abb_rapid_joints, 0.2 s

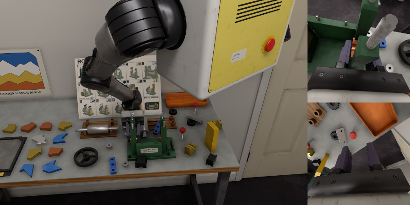R joints 25 56 -58 114 50 -80 -157, 369 -299 188, 0 0 -100, 48 -88 0, 35. L joints 53 1 -122 51 106 -100 25, 308 103 81, -76 46 -46, 52 85 0, 33. Torso joints 703. Base. Camera -422 521 830, 66 -48 -57, -59 -81 -1
T_ROB_R: MoveAbsJ [24.8,56.2,-57.9,113.7,50.4,-79.8,-157.4], vmax, fine, tool0;
T_ROB_R: g_MoveTo 34.7;
T_ROB_L: MoveAbsJ [52.6,1.2,-121.9,50.8,105.9,-99.7,24.6], vmax, fine, tool0;
T_ROB_L: g_MoveTo 32.6;
Set_torso [702.8];
Set_base [0.0,0.0,0.0];

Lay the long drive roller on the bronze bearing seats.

T_ROB_L: MoveAbsJ [52.8,0.9,-121.7,50.4,106.0,-100.1,24.4], vmax, fine, tool0;
Set_base [0.0,-0.2,0.0];
